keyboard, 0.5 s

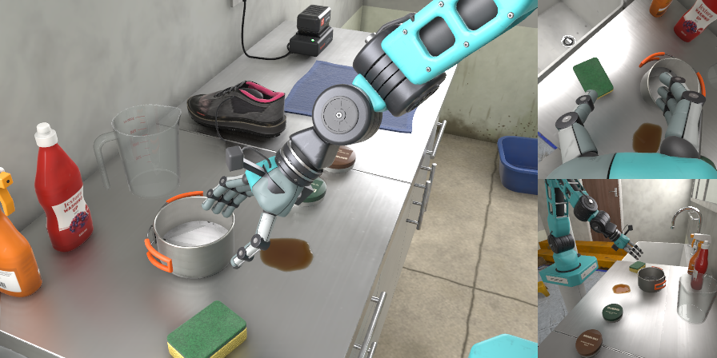R -52 479 556, -66 75 -8, -33 -19 93, 80, tips 0 -48 122, 19 47 124, 0 47 124, -19 47 124. Camera 619, 0 58 82, 100 0 0

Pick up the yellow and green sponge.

> a14 f35 s49 k3 q18 l9
